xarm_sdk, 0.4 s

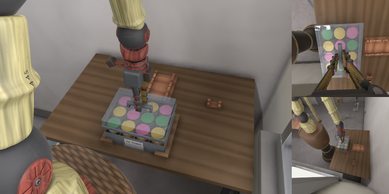R 445 144 149, 0 0 -100, 93 36 0, 13. Base. Camera 46 -237 766, 52 45 -72, 63 -78 -4
arm.set_servo_cartesian([445.4, 144.4, 149.1, 179.9, 0.0, 111.1])
arm.set_gripper_position(83)
base.move(0.0, 0.0, 0.0)

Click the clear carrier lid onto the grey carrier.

arm.set_servo_cartesian([445.7, 144.1, 125.6, 179.8, 0.0, 111.1])
arm.set_gripper_position(0)
base.move(0.2, 0.1, 0.0)
